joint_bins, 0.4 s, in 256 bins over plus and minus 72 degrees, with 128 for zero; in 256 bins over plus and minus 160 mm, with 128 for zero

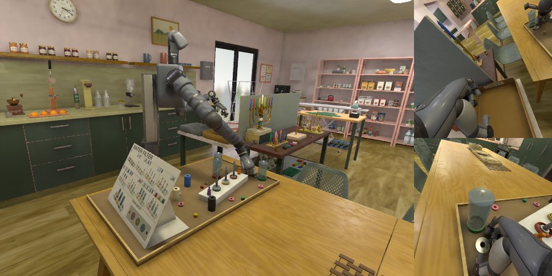R joints 43 37 -85 72 20 -73 162, 544 -341 778, 40 6 -92, -6 -99 -9, 28, tips 16 17 107, 16 77 108, 6 43 74, -10 40 66, -22 39 59. L joints 4 32 11 117 51 -88 -21, 460 320 1018, 0 0 -100, -86 51 0, 28, tips 16 -17 107, 16 -77 108, 6 -44 74, -10 -41 66, -21 -39 59. Torso joints 838. Base. Camera 55 -1550 1361, 14 95 -27, 99 -14 3

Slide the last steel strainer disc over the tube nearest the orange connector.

127 126 128 124 127 130 128 75 128 128 128 128 128 128 128 128 128 128 128 128 128 128 128 128 128 128 128 128 128 128 75 128 128 128 128 128 128 128 128 128 128 128 128 128 128 128 128 128 128 128
